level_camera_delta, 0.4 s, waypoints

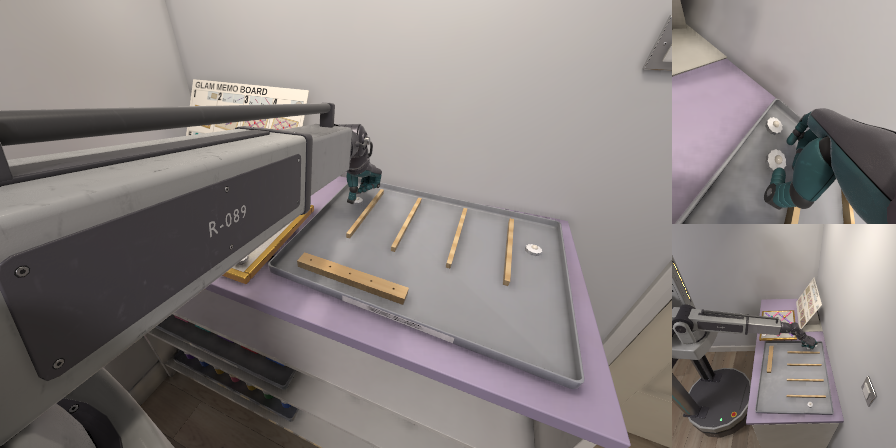R 57 436 733, -1 100 0, 45 0 89, 19, tips 17 21 105, 17 75 105, 6 36 87, -8 31 78, -19 32 70. Base. Camera 458, -1 58 81, 100 1 0

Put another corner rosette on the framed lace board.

R500521499500500500501t500500500i500500500m500500499r500500499l500500500 B500500500
